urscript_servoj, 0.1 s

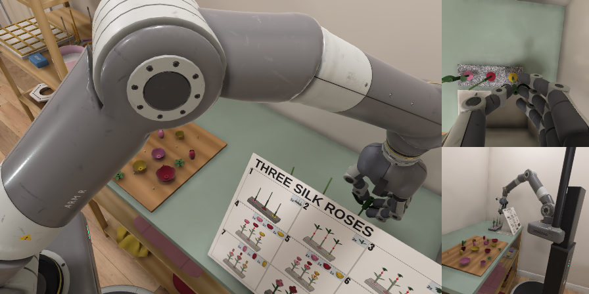R joints 7 37 -2 80 -10 62 35, 740 -84 203, 19 4 -98, 44 -89 5, 9, tips 0 -17 175, 30 14 178, 0 15 178, -30 13 177. Torso joints 766. Camera 268 -271 764, 31 60 -74, 91 -42 3
servoj([0.1308, 0.6477, -0.0298, 1.3923, -0.1776, 1.0740, 0.6032])
rq_move(240)
set_thumb([0.000, -0.017, 0.175])
set_index([0.030, 0.014, 0.178])
set_middle([0.000, 0.015, 0.178])
set_ring([-0.030, 0.013, 0.177])
set_torso([0.766])

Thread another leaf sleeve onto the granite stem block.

servoj([0.1312, 0.6513, -0.0294, 1.3968, -0.1740, 1.0627, 0.6054])
rq_move(255)
set_thumb([0.000, -0.015, 0.175])
set_middle([0.000, 0.013, 0.177])
